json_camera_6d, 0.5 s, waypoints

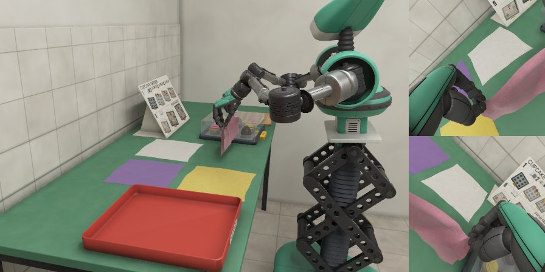R 119 -110 1696, -4 95 30, -99 -8 11, 0, tips 16 35 122, 21 46 124, 4 46 125, -13 47 122, -28 49 109. L 76 -53 1516, -4 95 32, 94 15 -32, 0, tips 17 -34 123, 21 -47 124, 7 -46 124, -12 -47 122, -27 -49 109. Base. Camera 585, 2 -95 -30
{"right": {"position": [0.119, -0.110, 1.696], "rotation": [-0.124, 0.288, -0.949, -0.991, -0.076, 0.107], "gripper": 0.000, "thumb": [0.016, 0.035, 0.122], "index": [0.021, 0.046, 0.124], "middle": [0.004, 0.046, 0.125], "ring": [-0.013, 0.047, 0.122], "little": [-0.028, 0.049, 0.109]}, "left": {"position": [0.076, -0.053, 1.516], "rotation": [0.347, -0.290, 0.892, 0.937, 0.147, -0.316], "gripper": 0.000, "thumb": [0.017, -0.034, 0.123], "index": [0.021, -0.047, 0.124], "middle": [0.007, -0.046, 0.124], "ring": [-0.012, -0.047, 0.122], "little": [-0.027, -0.049, 0.109]}, "base": [0.000, 0.000, 0.000]}

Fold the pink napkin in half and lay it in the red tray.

{"right": {"position": [0.104, -0.142, 1.692], "rotation": [-0.124, 0.289, -0.949, -0.991, -0.076, 0.106], "gripper": 0.000, "thumb": [0.019, 0.065, 0.108], "index": [0.018, 0.027, 0.113], "middle": [0.005, 0.036, 0.119], "ring": [-0.013, 0.047, 0.122], "little": [-0.028, 0.049, 0.109]}, "left": {"position": [0.059, -0.084, 1.508], "rotation": [0.347, -0.290, 0.892, 0.937, 0.148, -0.317], "gripper": 0.000, "thumb": [0.020, -0.067, 0.107], "index": [0.018, -0.027, 0.114], "middle": [0.005, -0.038, 0.119], "ring": [-0.012, -0.047, 0.122], "little": [-0.027, -0.049, 0.109]}, "base": [0.000, 0.000, 0.000]}
